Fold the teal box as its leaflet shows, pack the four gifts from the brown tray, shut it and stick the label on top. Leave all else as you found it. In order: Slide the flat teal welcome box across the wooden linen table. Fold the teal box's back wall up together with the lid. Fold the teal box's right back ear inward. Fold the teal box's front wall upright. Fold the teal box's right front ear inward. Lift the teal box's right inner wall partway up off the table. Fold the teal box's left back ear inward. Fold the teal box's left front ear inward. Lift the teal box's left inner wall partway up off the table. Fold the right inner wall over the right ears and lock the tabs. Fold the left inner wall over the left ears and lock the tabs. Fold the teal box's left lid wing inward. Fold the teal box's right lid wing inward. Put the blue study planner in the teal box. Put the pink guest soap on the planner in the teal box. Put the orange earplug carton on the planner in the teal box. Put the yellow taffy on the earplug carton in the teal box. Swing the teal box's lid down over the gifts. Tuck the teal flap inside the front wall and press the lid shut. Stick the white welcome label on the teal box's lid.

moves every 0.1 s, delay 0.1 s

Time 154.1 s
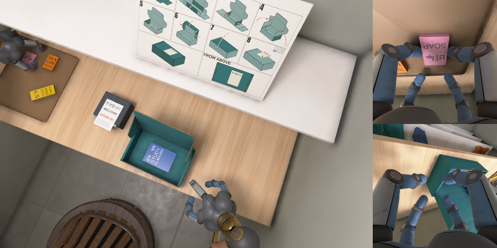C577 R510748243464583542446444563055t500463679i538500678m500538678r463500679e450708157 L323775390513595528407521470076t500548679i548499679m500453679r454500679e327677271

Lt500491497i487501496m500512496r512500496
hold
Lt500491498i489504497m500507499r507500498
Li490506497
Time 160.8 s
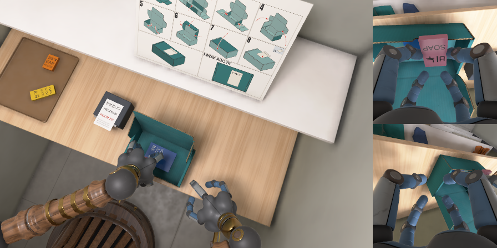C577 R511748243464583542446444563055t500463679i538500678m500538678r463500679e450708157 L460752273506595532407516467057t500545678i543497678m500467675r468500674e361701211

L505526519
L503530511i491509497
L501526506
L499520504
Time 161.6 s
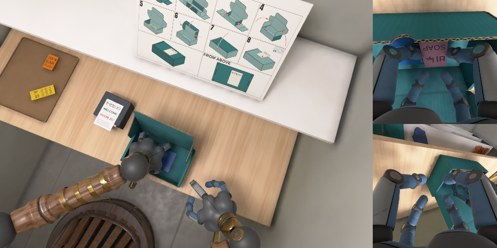C577 R511748243464583542446444563055t500463679i538500678m500538678r463500679e450708157 L464771284506595531407517468057t500544678i543497678m500467675r468500674e365698216

L499499500
hold
Lt500494498i493504498
Lt500498499i498502499
Lt500501500i501500500m500499500r499500500
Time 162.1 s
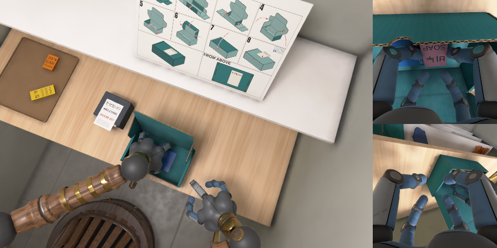C577 R511748243464583542446444563055t500463679i538500678m500538678r463500679e450708157 L464772284506595531407517468057t500544678i543497678m500467675r468500674e366698216

Lt500502500i501501500m500498500r498500500
Lt500502500i501501500m500497500r497500500
Lt500502500i502501500m500497500r497500500
Lt500505500i506501500m500491501r491500501
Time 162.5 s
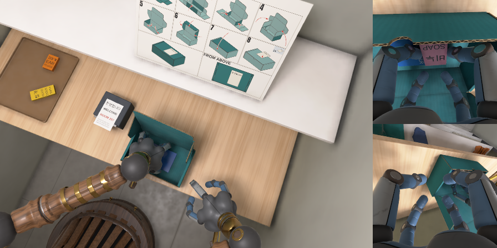C577 R511748243464583542446444563055t500463679i538500678m500538678r463500679e450708157 L464772284506595531407517468062t500547679i545496678m500466675r467500674e365698216

Lt500511500i512502500m500482503r482500503
Lt500508500i510502500m500482503r482500503
Li506502500m500487502r486500503
Lm500493501r492500502
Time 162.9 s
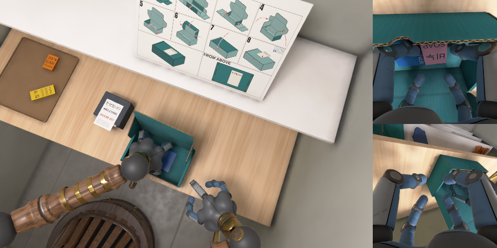C577 R511748243464583542446444563055t500463679i538500678m500538678r463500679e450708157 L464772284506595531407517468086t500556679i555498678m500451677r452500677e365698216

Li502502501
Lm500498501
L499498500
hold
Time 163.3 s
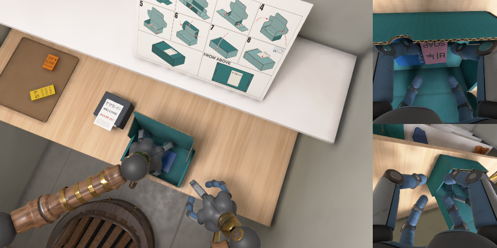C577 R511748243464583542446444563055t500463679i538500678m500538678r463500679e450708157 L464771284506595531407517468093t500557679i556499679m500444679r444500679e365698216

L498494499i502501500
L498488498
L497476495i500500499r499500500
L495466491i499500500
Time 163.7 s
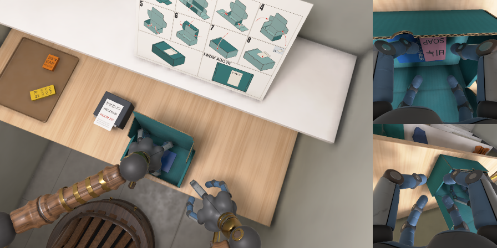C577 R511748243464583542446444563055t500463679i538500678m500538678r463500679e450708157 L463768283506595531407517468094t500557679i558501679m500443679r444500679e365699216

L494464486
L493468481
L491476471
L488484463
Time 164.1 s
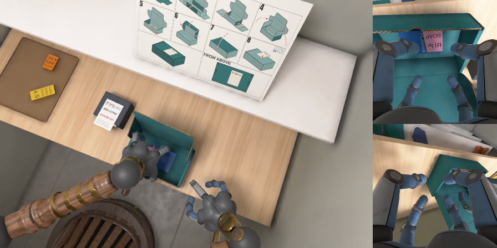C577 R511748243463583542446444563055t500463679i538500678m500538678r463500679e450708157 L461753277507595531407517468094t500557679i557501679m500443679r443500679e362700213

L484490470
L477494485
L466498502500500500500
L457500515500499499500
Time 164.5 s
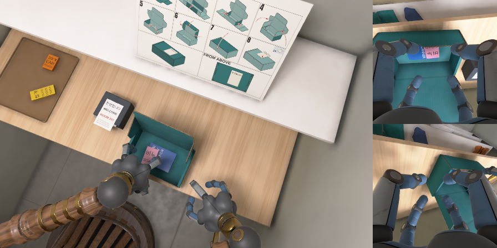C577 R511748242463583542446444563055t500463679i538500678m500538678r463500679e450708157 L455750267506595532407517468094t500557679i557501679m500443679r443500679e355704208

L452501521
L451502521501499499500
L451502521
L451502523
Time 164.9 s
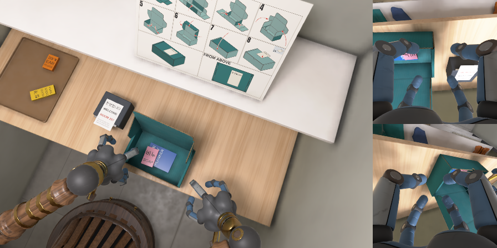C577 R511748243463583542446444563055t500463679i538500678m500538678r463500679e451708157 L433750275508594532408519467094t500557679i557501679m500443679r443500679e341708203

L453502527501499499500
L457502531
L461501536501499499500
L465500540
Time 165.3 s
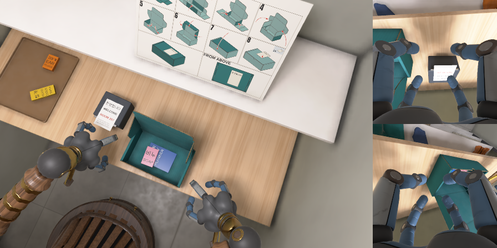C577 R511748243464583542446444563055t500463679i538500678m500538678r463500679e451708157 L413751288509594533408521467094t500557679i557501679m500443679r443500679e330709199

L469499543501499499500
L471499544
L471500544501499499500
L471499545502499499500
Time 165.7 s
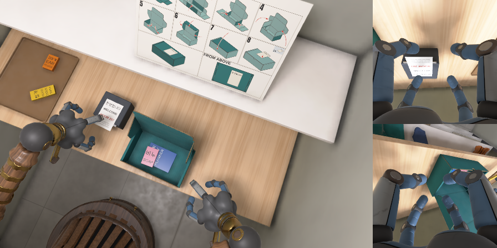C577 R511748243464583542446444563055t500463679i538500678m500538678r463500679e451708157 L400751307510594533409522466094t500557679i557501679m500443679r443500679e331709202

L471500544
L471500544
L471503544501499499500
L472505544
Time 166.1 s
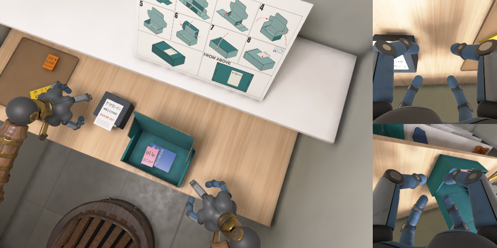C577 R511748243464583542446444563055t500463679i538500678m500538678r463500679e451708157 L388752327511593535409523465094t500557679i557501679m500443679r443500679e334708209

L471507543502499499500
L472507543e511493524
L472508543501499499500e512492527
L473507543e510490530
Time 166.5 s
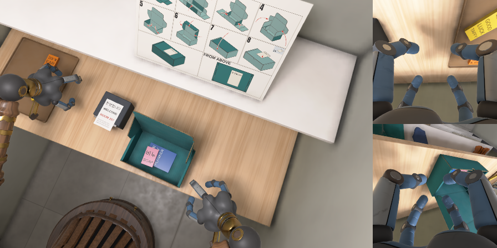C577 R511748243464583542446444563055t500463679i538500678m500538678r463500679e451708157 L375755346512593536410525465094t500557679i557501679m500443679r443500679e338705220

L471507543502499499500e507488532
L472507543
L472508543
L473507543501499499500
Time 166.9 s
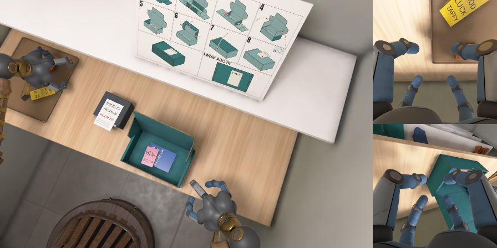C577 R511748243464583542446444563055t500463679i538500678m500538678r463500679e451708157 L364759363513592536410527464094t500557679i557501679m500443679r443500679e341700234

L473507543502499499500
L474506540
L479504531
L486502520
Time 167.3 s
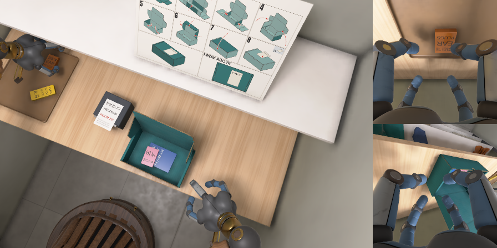C577 R511748243464583542446444563055t500463679i538500678m500538678r463500679e450708157 L353762382514592537411528464094t500557679i557501679m500443679r443500679e340692251

L494501508
L499499501501499500500
L500499499
hold
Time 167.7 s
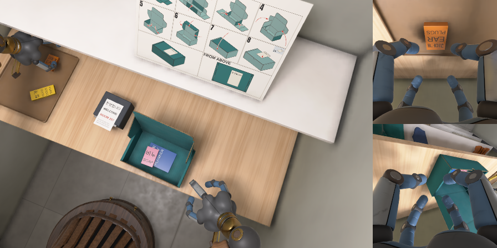C577 R511748243464583542446444563055t500463679i538500678m500538678r463500679e450708157 L349763387514591538411529464094t500557679i557501679m500443679r443500679e339688256

L500501499
L499506500
L498512501
L498515501
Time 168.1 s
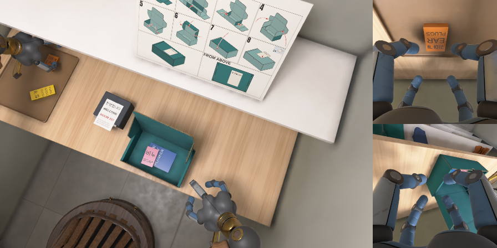C577 R511748243464583542446444563055t500463679i538500678m500538678r463500679e450708157 L349765388514591538411528464094t500557679i557501679m500443679r443500679e339688257

L499516500
L499514499
L499512499
L499506498
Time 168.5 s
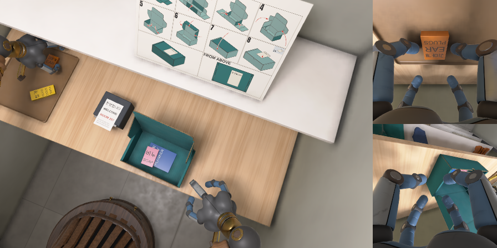C577 R511748243464583542446444563055t500463679i538500678m500538678r463500679e450708157 L348772388514591538411529464094t500557679i557501679m500443679r443500679e338687258

L499501498
hold
Li501500500
Lt500498500i497500500m500503500r503500500
L500501499t500492500i492500500m500509500r508500500
Lt500489500i488500500m500512500r512500500
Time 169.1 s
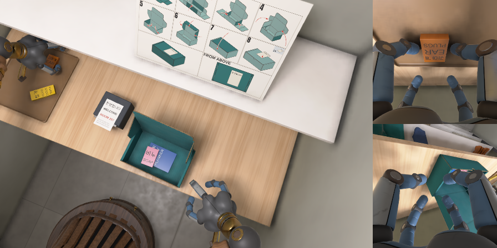C577 R511748243464583542446444563055t500463679i538500678m500538678r463500679e450708157 L348773388514591538411528464093t500556679i556500679m500443679r443500679e338687259

Lt500489500i488500500m500512500r512500500
Lt500499500i498500499m500502499r502500499
Lt500497499i495500498m500505498r505500498
Lt500495498i492501497m500508497r507500497
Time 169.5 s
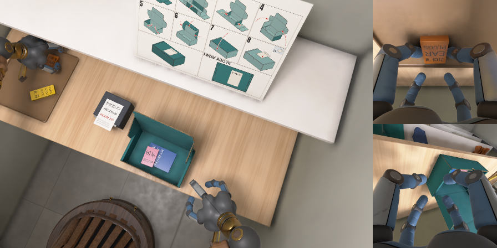C577 R511748243464583542446444563055t500463679i538500678m500538678r463500679e450708157 L348774388514591538411528464070t500546679i546499679m500456679r455500679e338686259

hold
Lt500494498i492502498m500506498r506500498
Lt500494499i493504499m500504500r504500500
Lm500502500
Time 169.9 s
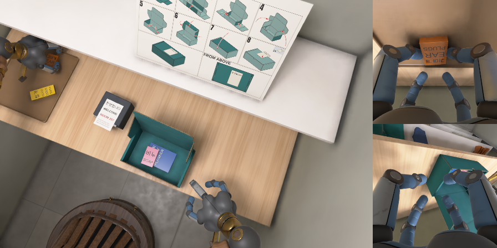C577 R511748243464583542446444563055t500463679i538500678m500538678r463500679e450708157 L348774388514591538411529464061t500544678i543497678m500463676r462500676e338687259

Li493506498
hold
L499500499
hold
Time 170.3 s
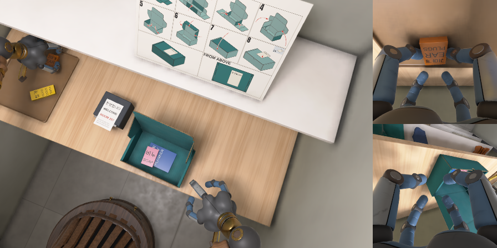C577 R511748243464583542446444563055t500463679i538500678m500538678r463500679e450708157 L348774388514591538411529464059t500543678i542497678m500465676r464500676e338687259

hold
hold
L500494499
L500488498
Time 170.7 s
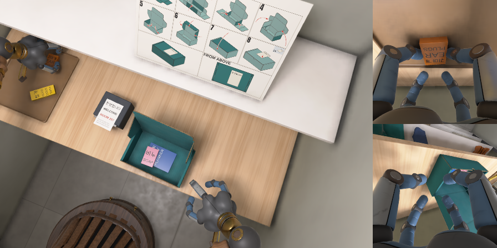C577 R511748243464583542446444563055t500463679i538500678m500538678r463500679e450708157 L348774388514591538411529464059t500543678i542497678m500465676r464500676e338686259

L498483494
L496479488t500494498i493507498
L496473481
L499471473
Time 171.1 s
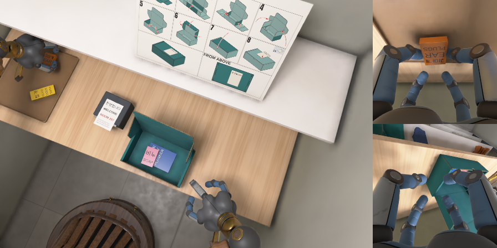C577 R511748243464583542446444563055t500463679i538500678m500538678r463500679e450708157 L348769386514591538411528464059t500543678i542497678m500465676r464500676e338689254

L510477465
L521486461499501499500
L529492459
L532494458
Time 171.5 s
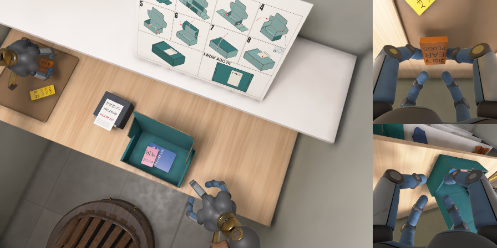C577 R510748243464583542446444563055t500463679i538500678m500538678r463500679e450708157 L350758374514591539411529464059t500543678i543498678m500465676r464500676e338698240

L533494457499501499500
L533494457
L533494457
L533495457499501498500
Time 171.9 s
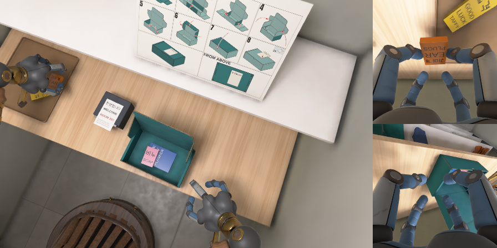C577 R511748243464583542446444563055t500463679i538500678m500538678r463500679e451708157 L366755354515591538411529465059t500543678i543498678m500465676r464500676e337704225

L533495457
L532495458
L532495457499501499500
L532495456
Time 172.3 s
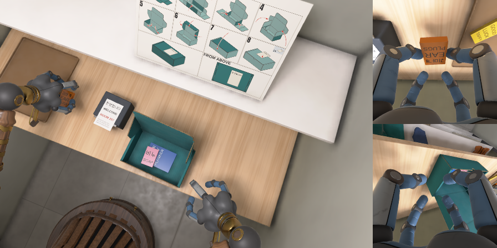C577 R511748243464583542446444563055t500463679i538500678m500538678r463500679e451708157 L381752336516591538411530465059t500543678i543498678m500465676r464500676e334707213

L530497456
L529499455499501499500
L528500455
L527500455500501499500
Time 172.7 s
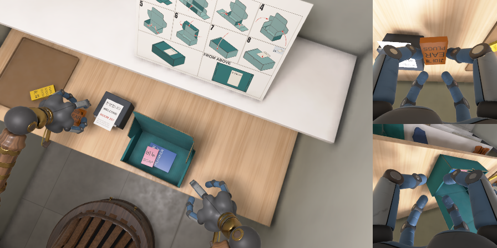C577 R511748243464583542446444563055t500463679i538500678m500538678r463500679e451708157 L395751316517591537411531466059t500543678i543498678m500465676r464500676e330709203

L527500454
L528499455499501499500
L531499457
L533499460499501499500
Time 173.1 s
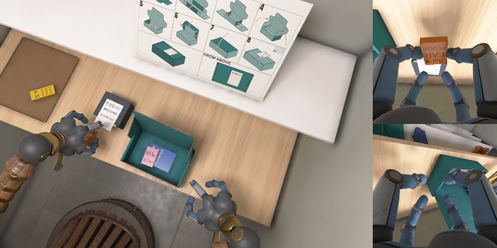C577 R511748243464583542446444563055t500463679i538500678m500538678r463500679e451708157 L408751297519591537411532466059t500543678i543498678m500465676r464500676e326709196

L537499464
L541498469499501499500
L545497474
L547496476499501498500
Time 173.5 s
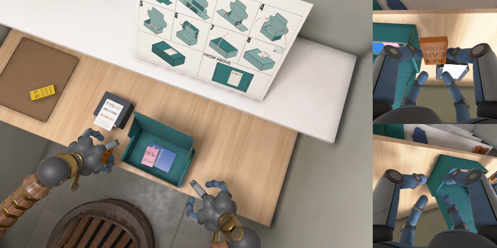C577 R511748243464583542446444563055t500463679i538500678m500538678r463500679e451708157 L422751283520591536411532467059t500543678i543498678m500465676r464500676e328709196

L548496477
L547497478500502499500
L546497478
L546498478499501499500e533493509
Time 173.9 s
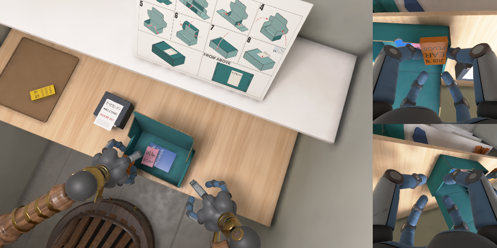C577 R511748243464583542446444563055t500463679i538500678m500538678r463500679e451708157 L446750272521591535411533468059t500543678i543498678m500465676r464500676e340708202

L544500486
L542502495
L538505508
L535509516
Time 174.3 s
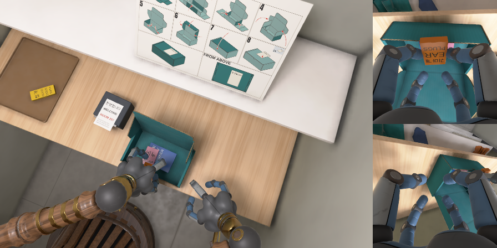C577 R511748243464583542446444563055t500463679i538500678m500538678r463500679e451708157 L464750266522591535411533468059t500543678i543498678m500465676r464500676e354704207

L526515518
L517521516i494507498
L509526514
L505527512
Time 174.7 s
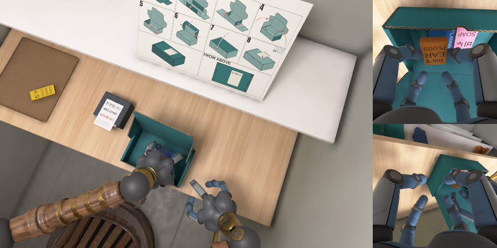C577 R511748243464583542446444563055t500463679i538500678m500538678r463500679e450708157 L479757273521591534411533468059t500543678i543498678m500465676r464500676e366699213

L501524508
L500518505
L498514503
L498511501
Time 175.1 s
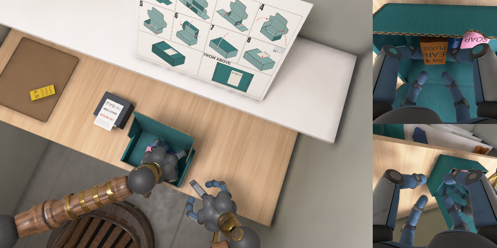C577 R511748243464583542446444563055t500463679i538500678m500538678r463500679e450708157 L481767277522591534411533468059t500543678i543498678m500465676r464500676e368697215

L498506500
hold
hold
hold
hold
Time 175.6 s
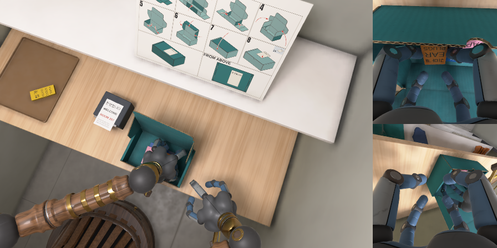C577 R511748243464583542446444563055t500463679i538500678m500538678r463500679e450708157 L481771277522591534411534469059t500543678i543498678m500465676r464500676e368697215

L498499500
L498499501
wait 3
Lt500497499i497503499
Lt500499500i499500500
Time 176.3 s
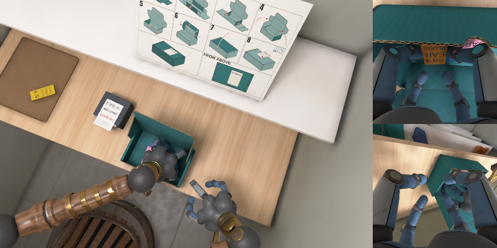C577 R511748243464583542446444563055t500463679i538500678m500538678r463500679e450708157 L481771278522591534411534468059t500543678i543498678m500465676r464500676e368697215

Lt500501500i501500500m500499500r499500500
Lt500502500i501501500m500498500r498500500
Lt500503500i502501500m500497500r497500500
Lt500503500i503501500m500496500r496500500
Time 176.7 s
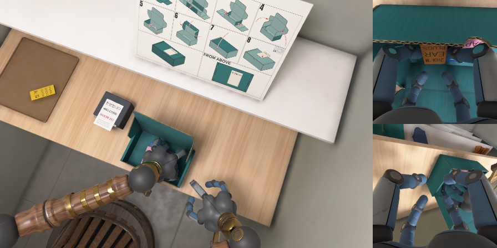C577 R511748243464583542446444563055t500463679i538500678m500538678r463500679e450708157 L481771278522591534411534468061t500545679i545498679m500464676r464500676e368697215

Lt500506500i506501500m500490502r491500502
Lt500504500i504501500m500490502r490500502
Lt500502500i502501500m500491502r491500502
Li500501500
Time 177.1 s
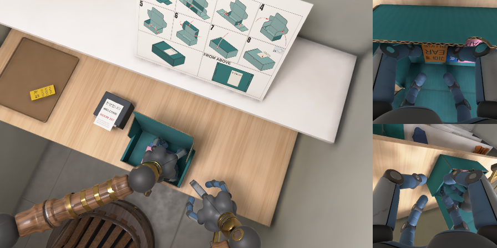C577 R511748243464583542446444563055t500463679i538500678m500538678r463500679e450708157 L481771278522591534411534468075t500550679i550499679m500456678r456500678e368697215

Lm500497501r497500501
L498498499
L498495499m500498500
L499492499m500499500r499500500
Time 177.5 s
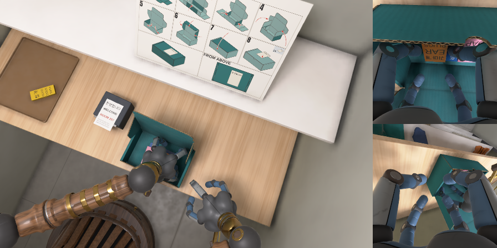C577 R511748243464583542446444563055t500463679i538500678m500538678r463500679e450708157 L481771278522591534411533468080t500551679i550500679m500451679r450500679e368698215

L498483496
L495470491
L492465488
L489466488
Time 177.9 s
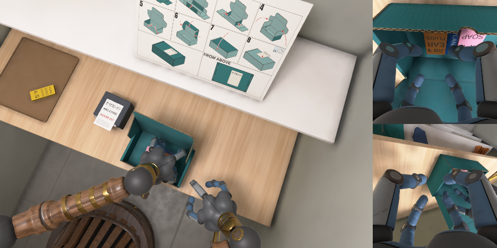C577 R511748243463583542446444563055t500463679i538500678m500538678r463500679e450708157 L480761275523591534411534469081t500551679i550500679m500450679r450500679e366699214

L479473487
L466482487
L455489488
L450491490500501500500
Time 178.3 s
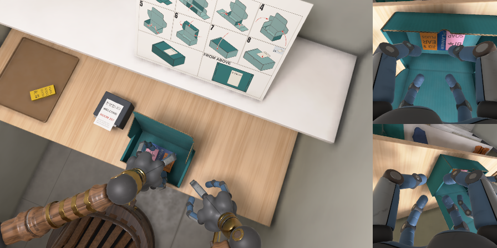C577 R511748243463583542446444563055t500463679i538500678m500538678r463500679e450708157 L471752270523591534411534469081t500551679i550500679m500450679r450500679e358702210

L448494497499503501500
L448499508499505503500
L449502516498507504500
L449504518498508505500
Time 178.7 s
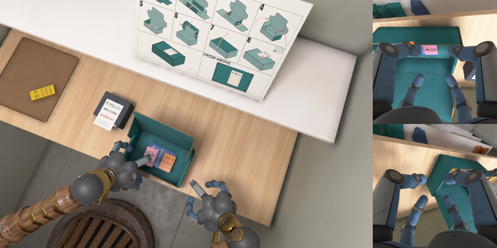C577 R511748243464583542446444563055t500463679i538500678m500538678r463500679e451708157 L447749270523592532409532474081t500551679i550500679m500450679r450500679e341708202

L449504519498509505500
L449504518497509505500
L449504519497509505500
L451503521497510505500
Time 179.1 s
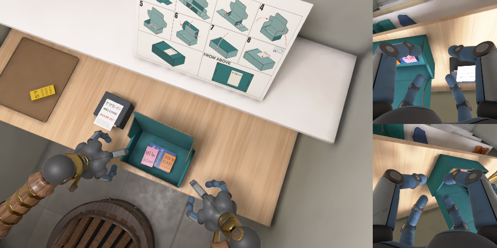C577 R511748243463583542446444563055t500463679i538500678m500538678r463500679e451708157 L428751277521594526405526484081t500551679i550500679m500450679r450500679e331709198

L453502526497509505500
L455501530498509505500
L458500533498509504500
L459500534498508504500
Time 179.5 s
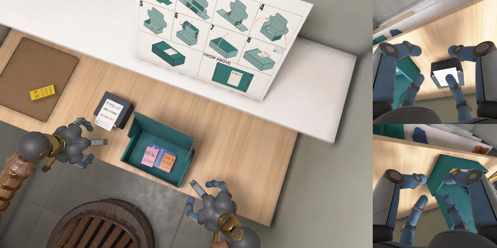C577 R511748243464583542446444563055t500463679i538500678m500538678r463500679e451708157 L405752289518597518402518500081t500551679i550500679m500450679r450500679e327709198

L460500536498508504500
L460499536498508505500
L461502535498508505500
L461506535498508504500
